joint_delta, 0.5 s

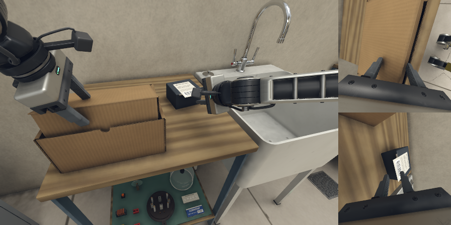R joints 108 55 -120 115 -149 42 -9, 567 -200 91, 83 19 -53, 51 12 85, 30. L joints 118 48 -97 118 -83 76 -17, 433 132 175, 36 -18 -92, -93 -7 -35, 64. Torso joints 339. Base. Camera 125 -15 375, 78 -13 -61, -17 -99 0

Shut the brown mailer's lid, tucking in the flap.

R500500500500500500500500 L489515491548477489538531 B500500500
